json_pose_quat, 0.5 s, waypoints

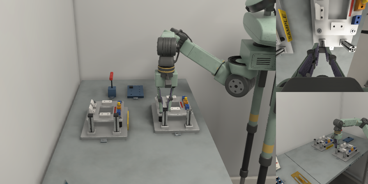R 556 223 112, 0 0 -100, -99 -14 0, 19. Base. Camera 527 1350 669, 11 -91 -40, -99 -12 -1
{"arm": {"position": [0.556, 0.223, 0.112], "rotation": [0.001, 0.755, -0.656, 0.001], "gripper": 0.019}, "base": [0.000, 0.000, 0.000]}

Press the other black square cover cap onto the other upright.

{"arm": {"gripper": 0.034}}
